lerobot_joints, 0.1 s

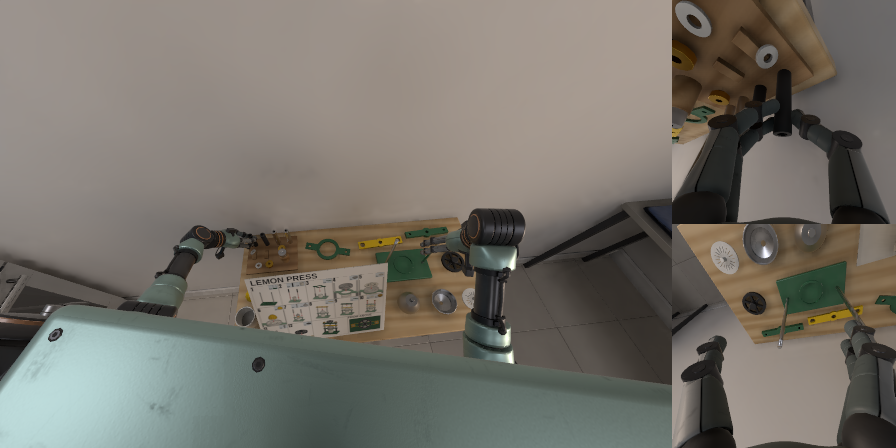R joints 0 7 127 0 -110 -89, 436 -283 313, 27 -11 -96, 1 99 -11, 126, tips 0 -75 146, 12 74 147, -12 74 147. L joints 7 28 56 66 -47 -157, 518 415 80, 51 -29 -81, 50 87 0, 11, tips 0 15 145, 12 -13 146, -12 -13 147. Torso joints 945. Base. Camera 122 9 892, 53 6 -85, 12 -99 0
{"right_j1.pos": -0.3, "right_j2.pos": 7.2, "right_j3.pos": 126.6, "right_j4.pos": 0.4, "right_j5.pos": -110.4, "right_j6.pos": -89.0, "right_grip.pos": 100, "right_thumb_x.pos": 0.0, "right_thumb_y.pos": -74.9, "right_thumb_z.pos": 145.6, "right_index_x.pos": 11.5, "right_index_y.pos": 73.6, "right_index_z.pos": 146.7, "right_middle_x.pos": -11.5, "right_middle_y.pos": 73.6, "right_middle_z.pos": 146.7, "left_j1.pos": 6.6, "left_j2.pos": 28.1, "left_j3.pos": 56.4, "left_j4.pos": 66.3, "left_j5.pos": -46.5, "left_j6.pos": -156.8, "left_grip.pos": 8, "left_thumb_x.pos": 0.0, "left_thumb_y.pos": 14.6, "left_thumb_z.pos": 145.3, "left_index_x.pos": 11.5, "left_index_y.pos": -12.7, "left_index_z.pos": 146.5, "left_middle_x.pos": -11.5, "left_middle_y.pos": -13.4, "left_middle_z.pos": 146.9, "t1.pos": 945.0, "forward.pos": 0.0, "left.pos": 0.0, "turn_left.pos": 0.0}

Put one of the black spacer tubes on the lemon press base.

{"right_j1.pos": -0.3, "right_j2.pos": 7.2, "right_j3.pos": 126.6, "right_j4.pos": 0.4, "right_j5.pos": -110.3, "right_j6.pos": -89.0, "right_grip.pos": 100, "right_thumb_x.pos": 0.0, "right_thumb_y.pos": -74.9, "right_thumb_z.pos": 145.6, "right_index_x.pos": 11.5, "right_index_y.pos": 73.6, "right_index_z.pos": 146.8, "right_middle_x.pos": -11.5, "right_middle_y.pos": 73.6, "right_middle_z.pos": 146.8, "left_j1.pos": 6.3, "left_j2.pos": 28.2, "left_j3.pos": 57.2, "left_j4.pos": 66.1, "left_j5.pos": -46.6, "left_j6.pos": -156.3, "left_grip.pos": 0, "left_thumb_x.pos": 0.0, "left_thumb_y.pos": -1.2, "left_thumb_z.pos": 138.3, "left_index_x.pos": 11.5, "left_index_y.pos": -0.8, "left_index_z.pos": 141.9, "left_middle_x.pos": -11.5, "left_middle_y.pos": 0.6, "left_middle_z.pos": 140.9, "t1.pos": 945.0, "forward.pos": -0.2, "left.pos": -0.2, "turn_left.pos": 0.0}
